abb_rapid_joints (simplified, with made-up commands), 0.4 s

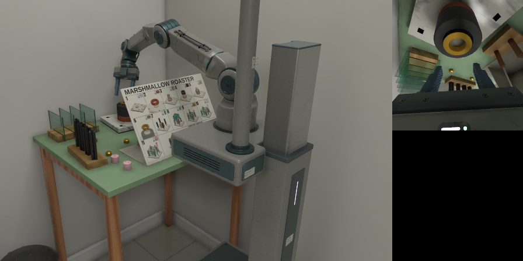R joints -3 64 -16 50 36 88 42, 696 46 157, -25 40 -88, -84 -54 -1, 60. Torso joints 592. Base. Camera -675 960 617, 65 -67 -37, -71 -70 2
MoveAbsJ [-2.9,64.5,-16.2,49.7,36.2,87.7,42.2], v10, fine, tool0;
g_MoveTo 60.4;
Set_torso [592.5];
Set_base [0.0,0.0,0.0];

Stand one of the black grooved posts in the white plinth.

MoveAbsJ [-15.3,53.9,-17.3,63.4,29.9,80.0,40.4], v300, fine, tool0;
g_MoveTo 43.4;
